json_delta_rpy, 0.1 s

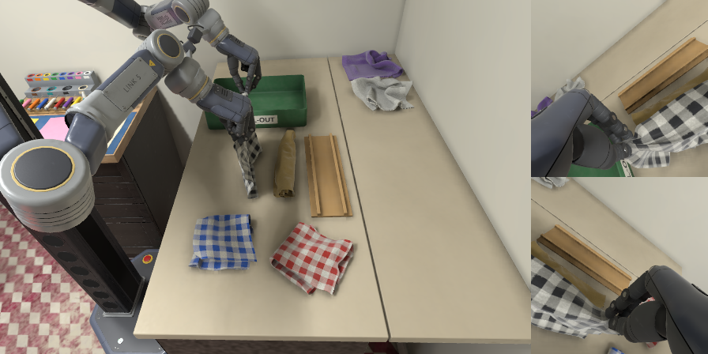R 488 -38 198, 0 5 -100, 100 4 1, 0, tips 14 40 125, 25 48 125, 5 51 126, -10 43 56, -22 42 51. L 490 172 198, 0 -5 -100, -100 5 -1, 1, tips 13 -35 126, 23 -50 126, 5 -52 126, -10 -43 56, -22 -42 51. Base. Camera 602 -631 641, -8 71 -70, 100 4 -7

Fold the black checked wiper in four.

{"right": {"position": {"x": -3.9, "y": -0.5, "z": -4.2}}, "left": {"position": {"x": -4.3, "y": -0.1, "z": -4.9}, "grip": 0.00}}
